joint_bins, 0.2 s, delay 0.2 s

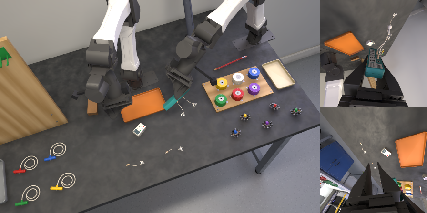R joints -34 -16 105 78 75 -107, 279 -440 981, 33 10 -94, -92 28 -29, 21. L joints 68 23 85 24 84 -49, 277 -192 944, 18 -72 -67, 81 -27 51, 29. Camera 802 -421 1863, -48 14 -87, 38 92 -6

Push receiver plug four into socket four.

144 166 114 115 143 153 71 137 124 151 101 161 91 65
